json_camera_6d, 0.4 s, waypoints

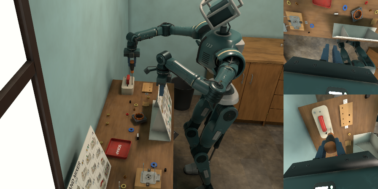R -69 -214 2153, -1 81 58, 100 5 -5, 29. L 107 -10 1617, -2 82 56, 22 -55 81, 13. Base. Camera 1275, 2 -82 -56
{"right": {"position": [-0.069, -0.214, 2.153], "rotation": [0.068, -0.577, 0.814, 0.998, 0.049, -0.049], "gripper": 0.029}, "left": {"position": [0.107, -0.010, 1.617], "rotation": [-0.975, -0.139, 0.172, 0.221, -0.548, 0.807], "gripper": 0.013}, "base": [0.000, 0.000, 0.000]}

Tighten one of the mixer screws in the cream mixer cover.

{"right": {"position": [-0.071, -0.211, 2.155], "rotation": [0.561, -0.472, 0.680, 0.828, 0.331, -0.453], "gripper": 0.000}, "left": {"position": [0.106, -0.010, 1.618], "rotation": [-0.975, -0.139, 0.172, 0.221, -0.547, 0.807], "gripper": 0.013}, "base": [0.000, 0.000, 0.000]}
